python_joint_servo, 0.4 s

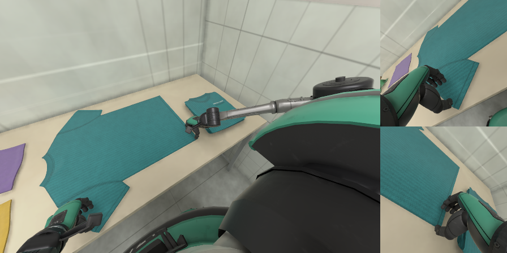R joints 56 80 -87 118 -151 42 -114, 423 -308 850, -1 0 -100, 100 1 -1, 45, tips 15 17 124, 21 77 125, 4 77 125, -12 77 122, -28 79 109. L joints -27 28 -12 140 0 -70 31, 316 186 858, 1 -1 -100, -100 0 -1, 45, tips 15 -17 124, 21 -77 125, 4 -77 125, -12 -77 122, -28 -79 109. Torso joints 326. Base. Head -34 46. Camera 88 -46 1380, 54 -39 -74, -56 -83 3
right.servo_j([0.976, 1.388, -1.522, 2.057, -2.632, 0.735, -1.983])
right.gripper.move(0.045)
right.move_thumb(0.015, 0.017, 0.124)
right.move_index(0.021, 0.077, 0.125)
right.move_middle(0.004, 0.077, 0.125)
right.move_ring(-0.012, 0.077, 0.122)
right.move_little(-0.028, 0.079, 0.109)
left.servo_j([-0.467, 0.492, -0.204, 2.439, 0.000, -1.214, 0.539])
left.gripper.move(0.045)
left.move_thumb(0.015, -0.017, 0.124)
left.move_index(0.021, -0.077, 0.125)
left.move_middle(0.004, -0.077, 0.125)
left.move_ring(-0.012, -0.077, 0.122)
left.move_little(-0.028, -0.079, 0.109)
torso.move(0.326)
base.move(0.000, 0.000, 0.000)
head.move(-0.600, 0.799)

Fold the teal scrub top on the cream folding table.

right.servo_j([0.971, 1.374, -1.523, 2.041, -2.640, 0.732, -1.977])
right.move_index(0.021, 0.076, 0.125)
right.move_little(-0.028, 0.079, 0.110)
left.servo_j([-0.468, 0.490, -0.207, 2.424, -0.003, -1.199, 0.539])
left.move_index(0.021, -0.076, 0.125)
left.move_little(-0.028, -0.079, 0.110)
